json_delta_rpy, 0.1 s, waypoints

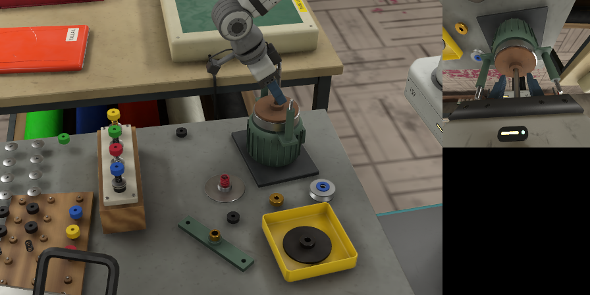R 553 35 183, -47 -3 -88, 6 -100 0, 45. Base. Camera 920 1184 1020, -16 -75 -64, -98 21 0

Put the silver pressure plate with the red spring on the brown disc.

{"arm": {"position": {"x": 0.7, "y": -0.8, "z": 54.8}}, "base": {"forward": 0.3, "left": 0.0, "turn_left": 0.0}}
